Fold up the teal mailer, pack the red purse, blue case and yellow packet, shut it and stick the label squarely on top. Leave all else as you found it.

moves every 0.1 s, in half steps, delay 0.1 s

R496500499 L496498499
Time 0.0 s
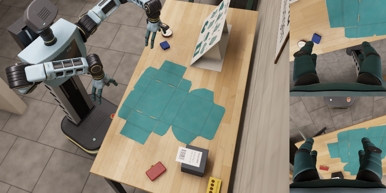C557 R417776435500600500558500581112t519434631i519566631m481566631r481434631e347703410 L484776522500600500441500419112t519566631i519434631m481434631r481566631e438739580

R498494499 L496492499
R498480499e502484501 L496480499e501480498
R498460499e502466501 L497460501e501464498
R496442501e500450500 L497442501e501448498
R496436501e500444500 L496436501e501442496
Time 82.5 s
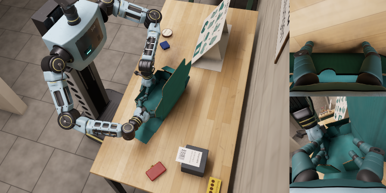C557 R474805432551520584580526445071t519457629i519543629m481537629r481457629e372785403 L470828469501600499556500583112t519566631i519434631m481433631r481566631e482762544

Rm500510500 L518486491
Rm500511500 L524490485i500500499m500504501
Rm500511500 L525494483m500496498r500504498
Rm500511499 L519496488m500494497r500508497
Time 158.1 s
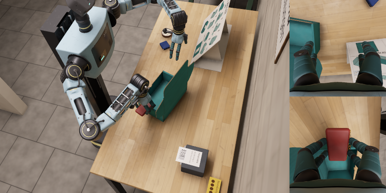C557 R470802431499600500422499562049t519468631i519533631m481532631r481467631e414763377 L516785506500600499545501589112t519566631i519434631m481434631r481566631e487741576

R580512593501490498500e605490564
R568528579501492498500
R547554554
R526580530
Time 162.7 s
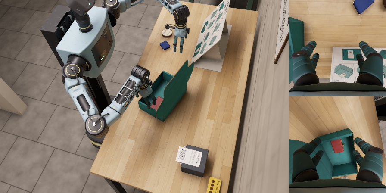C557 R463795430501600500443500582082t519451631i519549631m481549631r481451631e413755374 L521795529500600499529501596101t519559631i519441631m481442631r481558631e477743592

R426476415499550502500t500496500i500504500m500504500r500496500 L525548619502472501500t500494500i500505500m500504500r500495500
R445486403499550502500i500503500 L525548619500472500500t500494500i500505500m500504500r500495500
R463496392499550502500t500497500i500504500m500504500r500496500 L525544612500474500500t500495500i500505500
R481504383499548502500 L518532582503482499500t500496500i500505500m500504500r500495500
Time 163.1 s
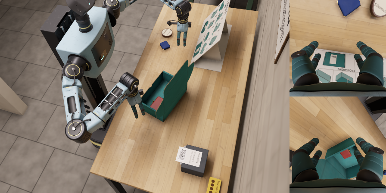C557 R453793413501600501471500596091t519446631i519554631m481553631r481447631e394749367 L526804550499600499512501599088t519551631i519447631m481447631r481552631e469743599

R489510378499548502500t500497500i500504500m500504500r500496500 L510518546503490499500t500496501i500505501m500504501r500496501
R494512375499548502500 Lt500490501i500515501m500514501r500485501
R495512373497550501500t500497500i500503500m500503500r500497500 L499500504t500499500i500502500m500502500r500499500
R494512375498550499500 Lt500496500i500507500m500506500r500493500
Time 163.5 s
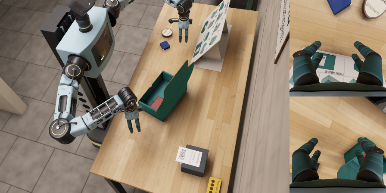C557 R453794393500600501497499600098t519443631i519557631m481557631r481443631e382744366 L527805554500600500510500600074t519545632i519456632m481455632r481544632e467743601

R494512375498550499500t500497500i500503500m500503500r500497500 Lt500505499i500495499m500495499r500506499
R494512377498550499500
R494512375498548499500t500497500i500503500m500503500r500497500 Lm500496499
R494512375498548499500
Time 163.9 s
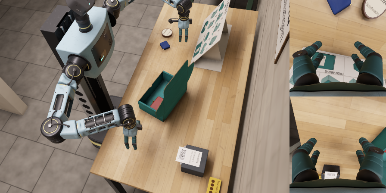C557 R452797373500600501525499597104t519440631i519560631m481560631r481440631e376742367 L527805554500600500510500600081t519549631i519452631m481451631r481548631e467743601

R496512376498548499500t500497500i500503500m500503500r500497500
R496512378498550499500 Li500499500
R496512378497550501500t500497500i500503500m500503500r500497500
R496512378497550501500
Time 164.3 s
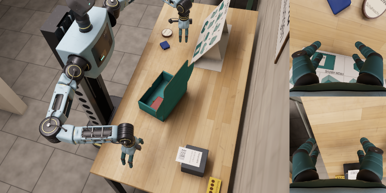C557 R452798355500600501547499588110t519437631i519563631m481563631r481437631e376742367 L527805553500600500510500600082t519549631i519451631m481451631r481549631e467743601

R496514378497548501500t500497500i500503500m500503500r500497500
R498514379496548499500
R498512385496546499500e543516498
R497508418496534499500e535506497
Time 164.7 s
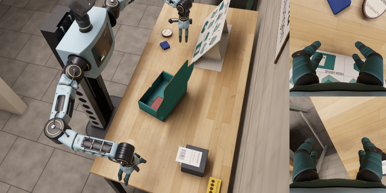C557 R451801335500600501569499572112t519434631i519566631m481566631r481434631e381745367 L527805553500600500510500600082t519549631i519451631m481451631r481549631e467743601

R499504455
hold
hold
hold
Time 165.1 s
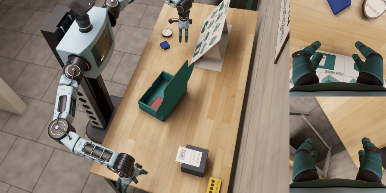C557 R451801329500600500575500566112t519434631i519566631m481566631r481434631e383745366 L527805553500600500510500600082t519549631i519451631m481451631r481549631e467743601

R499498502500500500500
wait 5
R499498502
hold
hold
B501498503
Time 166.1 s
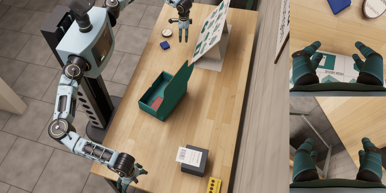C557 R451801330500600500575500566112t519434631i519566631m481566631r481434631e384745366 L527805553500600500510500600082t519549631i519451631m481451631r481549631e467743601

B503490513
B505479528
B509468543
B512459555
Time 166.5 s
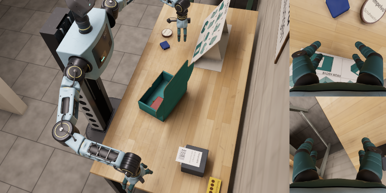C557 R466801326500600500568500573112t519434631i519566631m481566631r481434631e393745358 L520805556500600500500500600082t519549631i519451631m481451631r481549631e459743598

B515451565
B516447572
B518445575
B518445575
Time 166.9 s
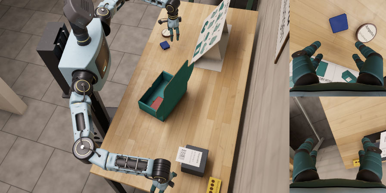C557 R495801322500600500554500584112t519434631i519566631m481566631r481434631e421745339 L507805558500600500482500598082t519549631i519451631m481451631r481549631e437743588

B517447572
B515451566
B513458557
B510466546
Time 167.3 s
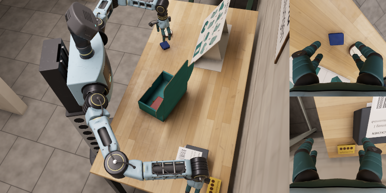C557 R527802324500600500537500593112t519434631i519566631m481566631r481434631e450745327 L493805558500600500463500593082t519549631i519451631m481451631r481549631e418743573

B506477532
B503488517
hold
hold
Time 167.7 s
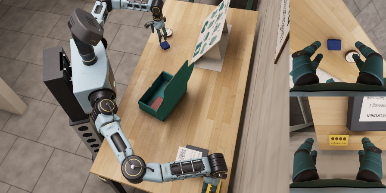C557 R537801327500600500531500595112t519434631i519566631m481566631r481434631e460745324 L488805558500600500458500591082t519549631i519451631m481451631r481549631e412743568

hold
hold
hold
hold
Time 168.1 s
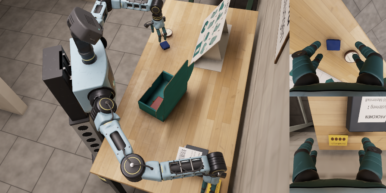C557 R537801327500600500531500595112t519434631i519566631m481566631r481434631e460745324 L489805558500600500458500591082t519549631i519451631m481451631r481549631e413743568

hold
hold
R523528495500504500500 L524534498500502500500t500501500i500498500m500499500r500502500
R544558490500506500500t500502501i500499501m500499501r500502501 L551570494500506500500t500499500i500501500m500501500r500499500
R550584490500508500500t500501500i500499500m500499500r500501500 L558598492i500501500
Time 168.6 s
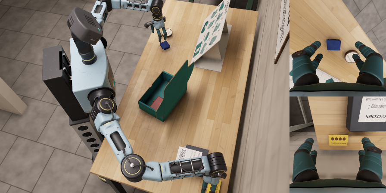C557 R538803326500600500532500595112t519434631i519566631m481566631r481434631e463747326 L490807558500600500458500591083t519550631i519451631m481451631r481549631e416745568

R539592492t500502500i500498500m500498500r500501500 L547604493t500496500i500504500m500504500r500496500
R519590494t500504501i500494502m500494502r500506502 L523596495501502498500t500495501i500506501m500506501r500495501
R503584497t500504500i500496500m500496500r500504500 L505580498t500497500i500503500m500503500r500497500
R498576499t500503501i500497501m500497501r500505501 L498554499t500495500i500507500m500507500r500494500
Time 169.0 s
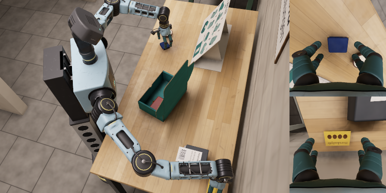C557 R545819325499600501535500594108t519438632i519562632m481562632r481438632e469752331 L497825557499600500460500592074t519545631i519455632m481455631r481545632e423751565

R497568501t500506501i500491502m500491502r500509502 Lt500501500i500500499m500499500r500500499
R500546500t500501500i500500499m500500499r500501500 Lt500501500i500499500m500499500
R500524500t500505500i500494501m500494501r500506501 Lr500502500
Rt500499499i500502499m500502499r500499499
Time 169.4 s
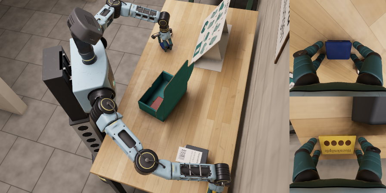C557 R545828325500600500535500594100t519442632i519558633m481558633r481443633e470756334 L498829557500600500461500592073t519545631i519456631m481456631r481545631e424752565

Rt500504501i500494501m500494501r500507501 Lt500495500i500505500m500504500r500494500
Rt500503499i500500498m500500498r500500498 Li500505500r500495500
Rt500503499r500501498 Lt500495500m500504500r500495500
Rt500502499i500500498m500500498r500500498 Lt500495500i500505500m500504500r500495500
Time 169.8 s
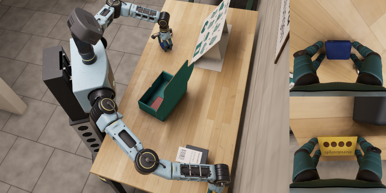C557 R545828325500600500535500594093t519446632i519555632m481555632r481446632e470756334 L497829557500600500461500592066t519541631i519459631m481458631r481541631e424752565

Rt500504499i500498499m500497499r500503499 Lt500495500i500505500m500505500r500495500
Rt500505500i500496500m500496500r500505500 Lt500495500r500495500
Rt500505500i500495500m500495500r500505500 Lt500499500i500500499m500505500r500495500
Rt500501500i500495500m500499500r500506500 Lt500498500i500504500m500503500r500496500
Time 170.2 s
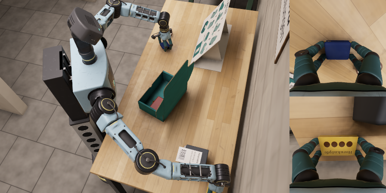C557 R545828325500600500535500594088t519450631i519553631m481553631r481449631e470756334 L497829557500600500461500592060t519537631i519461631m481461631r481537631e424752565

Rt500502500i500498500m500498500r500502500 Lt500493499i500511499m500510499r500490499
Rt500506501i500492501m500491501r500508501 Lt500489499i500518498m500517498r500484498
Rt500511501i500485502m500483502r500515501 Lt500488498i500519497m500518497r500482497
Rt500513500i500480501m500480501r500519500
R497496501i500481501 L497494501
R497480501t500512500r500518500 L497476501
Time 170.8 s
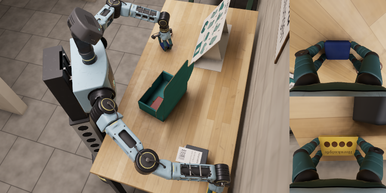C557 R545828325500600500535500594084t519452631i519551631m481551631r481452631e470756334 L497829557500600500461500592057t519536631i519463631m481463631r481536631e424752565

R497458501 L497450501
R496432499 L498420499
R496414499 L498406499
R498404499 L498426499
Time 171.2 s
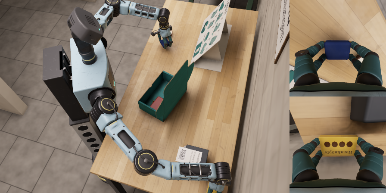C557 R545818325500600500535500594084t519452631i519551631m481551631r481452631e469753331 L497816557500600500460500592057t519536631i519463631m481463631r481536631e422749566

R498404499 L498456499
R497430501
R497460501
hold
